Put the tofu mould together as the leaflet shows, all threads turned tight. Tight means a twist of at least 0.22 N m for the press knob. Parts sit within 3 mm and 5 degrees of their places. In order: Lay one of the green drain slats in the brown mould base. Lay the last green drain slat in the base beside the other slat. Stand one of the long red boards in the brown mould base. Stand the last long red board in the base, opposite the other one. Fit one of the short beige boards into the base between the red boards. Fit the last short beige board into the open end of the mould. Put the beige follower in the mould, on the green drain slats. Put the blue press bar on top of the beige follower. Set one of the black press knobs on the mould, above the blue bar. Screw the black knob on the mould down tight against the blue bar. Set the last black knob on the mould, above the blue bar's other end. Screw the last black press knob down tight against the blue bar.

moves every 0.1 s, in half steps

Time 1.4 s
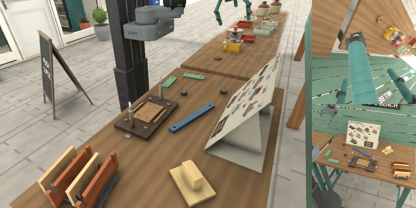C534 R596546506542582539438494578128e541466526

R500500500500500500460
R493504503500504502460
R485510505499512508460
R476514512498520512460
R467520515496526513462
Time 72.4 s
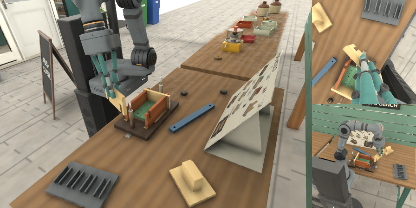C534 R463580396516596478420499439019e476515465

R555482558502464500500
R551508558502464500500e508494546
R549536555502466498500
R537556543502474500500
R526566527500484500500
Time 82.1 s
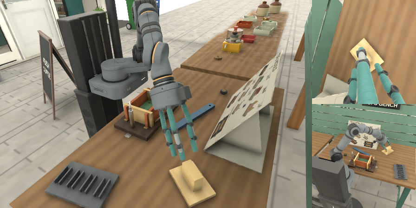C534 R516608350523579444407501463059e491529446

R513544470
R513544470
R513540472500500500500
R510532477
R507526483
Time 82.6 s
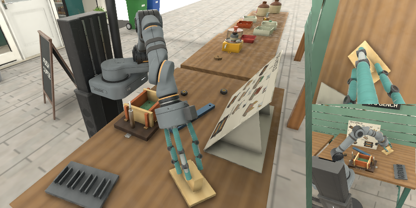C534 R520619342523580444407501463059e493537436

R504514490
hold
hold
R500500500500500500474
R500500500
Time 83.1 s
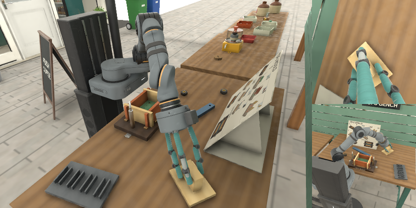C534 R520621341523580444407501462058e494538435

hold
hold
hold
hold
hold
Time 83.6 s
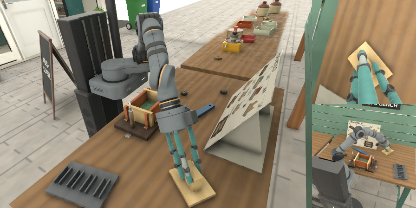C534 R520621341523580444407501462044e494538435

hold
R500498500
R500480500
R500454502
R492438521500506500500
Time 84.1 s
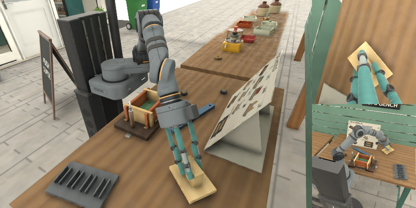C534 R520615342523580444407501463043e493536436

R482434544500514500500
R476442567500520500500
R470456582500524500500
R465464587500528500500
R464466589502528500500
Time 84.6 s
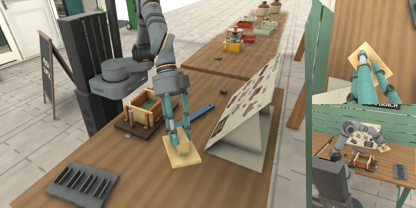C534 R512602362511579440401501483043e492523457

R464466589502528500500
R464466589502530500500
R464466589502530502500
R464466591502528502500
R462466589500528500500
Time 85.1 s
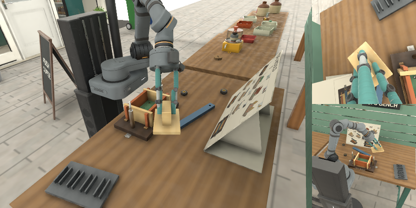C534 R503593386495579439400501510043e488516481

R462466589500530500500
R464466591502530500500
R464468591502528500500
R464472591502528500500
R464476593502530502500
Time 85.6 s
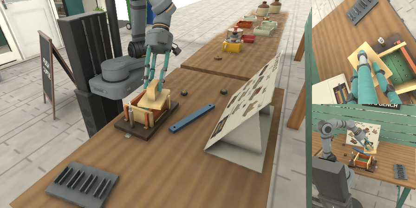C534 R492584411479579443407501536043e481512501

R464494593502530502500
R466512592502528500500
R473536572502522500500
R482556548502516500500
R492560523
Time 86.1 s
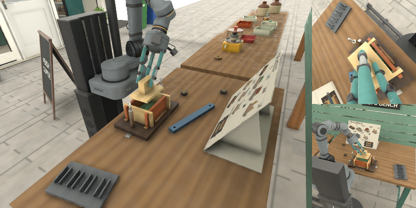C534 R485592429467579448416500554043e476512511

R498550510
R499530504
hold
hold
hold
R500500500
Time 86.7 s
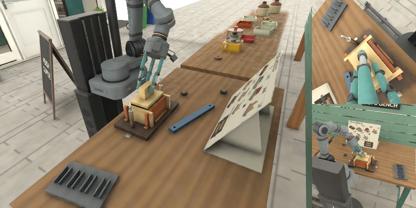C534 R485597430468580449416500554043e477512509

R500504500
R500506500
R500508500
R500510500
R500510500
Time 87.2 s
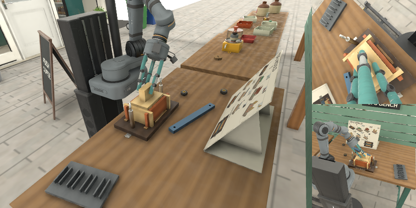C534 R485599430467580449416500554043e478512508

R502508500
R502508500
R500510500
R500510502
R500510502
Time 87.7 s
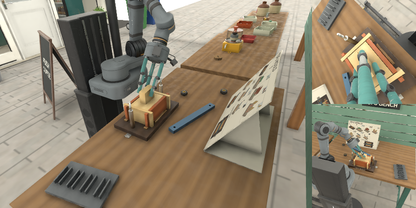C534 R485602430467579449416500554043e479512507

R500510500
R500510500
R500510500
R500510500
R500510502
